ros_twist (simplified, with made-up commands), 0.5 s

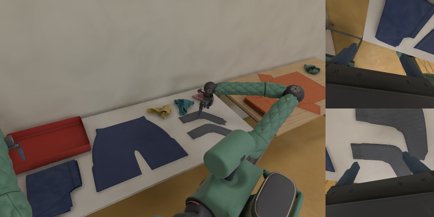R 476 -566 968, 0 0 -100, 0 -100 0, 110. L 836 582 1132, -20 5 -98, -26 -97 0, 110. Base. Camera -1 617 1990, 45 -62 -65, -76 -64 9

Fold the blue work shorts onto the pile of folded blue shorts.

right_twist: {linear: {x: 0.000, y: 0.001, z: 0.001}, angular: {x: 0.00, y: 0.00, z: 0.00}}
right_gripper: {position: 0.110}
left_twist: {linear: {x: -0.001, y: 0.001, z: 0.000}, angular: {x: 0.00, y: 0.00, z: 0.00}}
left_gripper: {position: 0.110}
cmd_vel: {linear: {x: 0.062, y: 0.031}, angular: {z: 0.025}}
